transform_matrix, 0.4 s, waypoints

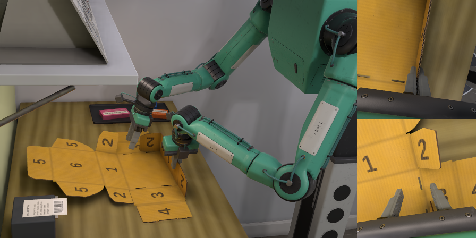R 586 -191 58, 28 1 -96, 1 -100 -1, 55. L 458 -22 58, 1 -31 -95, -100 -7 1, 2. Base. Camera 822 1290 862, -24 -87 -42, -97 22 9
right matrix: 0.960 0.012 0.281 0.586 0.008 -1.000 0.014 -0.191 0.281 -0.012 -0.960 0.058; gripper: 0.055
left matrix: 0.073 -0.997 0.009 0.458 -0.948 -0.073 -0.309 -0.022 0.309 0.014 -0.951 0.058; gripper: 0.002
base: 0.000 0.000 0.000

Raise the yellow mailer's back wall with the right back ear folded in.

right matrix: 0.990 0.076 -0.120 0.627 0.090 -0.989 0.118 -0.235 -0.110 -0.127 -0.986 0.077; gripper: 0.060
left matrix: 0.074 -0.997 0.007 0.458 -0.948 -0.072 -0.309 -0.022 0.309 0.016 -0.951 0.057; gripper: 0.000
